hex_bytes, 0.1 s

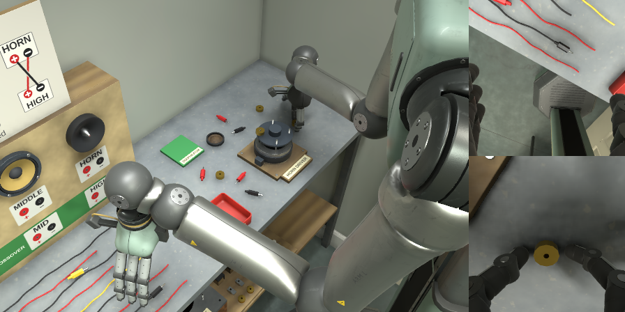R 209 983 1101, 0 100 0, -8 0 100, 36, tips 0 -28 145, 23 102 129, 0 26 147, -23 103 129. L -159 800 478, 0 100 0, 25 0 97, 126, tips 0 76 145, 23 -74 147, 0 -74 147, -23 -74 147. Base. Camera 1001, 1 72 69, 100 -1 0

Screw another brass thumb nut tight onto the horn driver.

800800800800800800C4F8008278008008008008007DA800800800800800800800800800800000800800800800800800800800800800800800800800800
